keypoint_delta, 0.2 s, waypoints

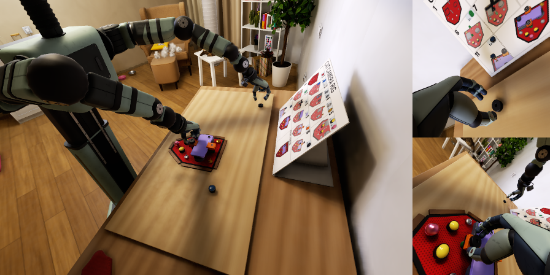R -121 520 580, -1 100 -1, 64 1 76, 29, tips 13 20 105, 20 61 104, 5 61 105, -8 34 48. L 215 526 854, 0 100 0, -100 0 -2, 34, tips 12 -16 105, 20 -63 105, 6 -62 106, -8 -34 55. Base. Camera 590, -8 66 75, 99 11 0

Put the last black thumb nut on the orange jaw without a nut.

R501500500522501485480500515t500498500i500500501m500500500r500499505 L500500500505500500496500500t500500500i500500500m500500500r500500500 B500500500
